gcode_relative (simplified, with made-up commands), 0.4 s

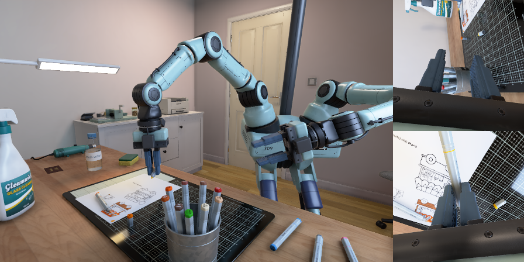R 317 -535 774, 0 5 -100, -5 100 5, 12. L 381 -241 849, 5 -95 -31, -2 31 -95, 39. Camera 929 -377 1008, -98 -5 -18, -5 100 0

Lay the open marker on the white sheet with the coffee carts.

T1 G91 G1 X-14.8 Y-23.1 Z-48.3 A-1.7 B-0.1 C0.0 S0.2
